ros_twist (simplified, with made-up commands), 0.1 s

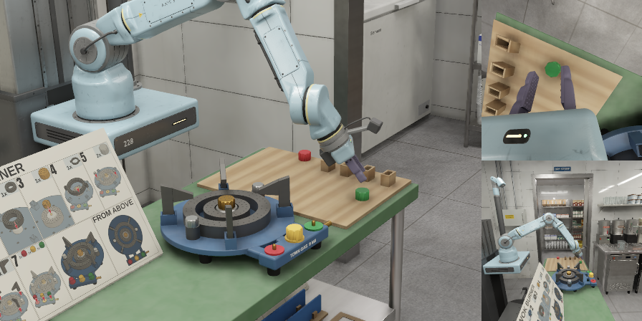R 731 109 74, 46 31 -83, 56 -83 0, 38. Base. Camera 1540 -1277 746, -59 72 -37, 78 62 -4

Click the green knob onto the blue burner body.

twist: {linear: {x: -0.001, y: 0.012, z: -0.054}, angular: {x: 0.00, y: -0.01, z: 0.09}}
gripper: {position: 0.038}
cmd_vel: {linear: {x: 0.000, y: 0.000}, angular: {z: 0.00}}
